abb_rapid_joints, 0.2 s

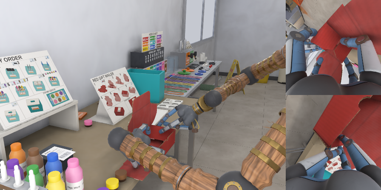R joints 54 61 -115 123 4 -69 90, 681 -97 824, 76 15 -64, 65 -12 75, 0, tips 0 27 160, 33 4 190, -1 37 190, -32 4 190. L joints 53 39 -69 84 90 -78 -73, 707 118 813, 5 -84 -54, 0 54 -84, 97, tips 0 44 179, 81 1 181, 0 -73 179, -68 0 179. Torso joints 301. Base. Camera 265 1083 1377, 40 -87 -29, -91 -42 0
T_ROB_R: MoveAbsJ [54.3,61.3,-114.9,123.2,4.2,-69.0,89.8], vmax, fine, tool0;
T_ROB_R: g_MoveTo 0.0;
T_ROB_R: Set_thumb [0.0,27.4,160.4];
T_ROB_R: Set_index [33.4,4.0,189.7];
T_ROB_R: Set_middle [-0.7,37.0,190.4];
T_ROB_R: Set_ring [-31.8,3.7,189.7];
T_ROB_L: MoveAbsJ [53.1,39.3,-69.4,84.3,90.3,-77.6,-73.5], vmax, fine, tool0;
T_ROB_L: g_MoveTo 97.4;
T_ROB_L: Set_thumb [0.0,44.5,178.5];
T_ROB_L: Set_index [81.3,0.9,181.4];
T_ROB_L: Set_middle [-0.1,-72.5,178.9];
T_ROB_L: Set_ring [-68.2,-0.4,178.8];
Set_torso [301.3];
Set_base [0.0,0.0,0.0];

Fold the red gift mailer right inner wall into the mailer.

T_ROB_R: MoveAbsJ [53.8,63.7,-111.0,121.9,18.1,-66.5,88.8], vmax, fine, tool0;
T_ROB_R: Set_thumb [0.0,28.8,159.2];
T_ROB_R: Set_index [31.4,3.0,188.7];
T_ROB_R: Set_middle [-0.6,32.6,189.5];
T_ROB_R: Set_ring [-32.4,3.7,189.6];
T_ROB_L: MoveAbsJ [53.2,38.8,-69.0,83.7,91.0,-77.5,-74.3], vmax, fine, tool0;
T_ROB_L: g_MoveTo 102.5;
T_ROB_L: Set_thumb [0.0,49.2,179.8];
T_ROB_L: Set_index [74.9,0.9,181.6];
T_ROB_L: Set_middle [-0.1,-72.2,178.4];
T_ROB_L: Set_ring [-54.9,1.8,176.9];
Set_torso [299.8];
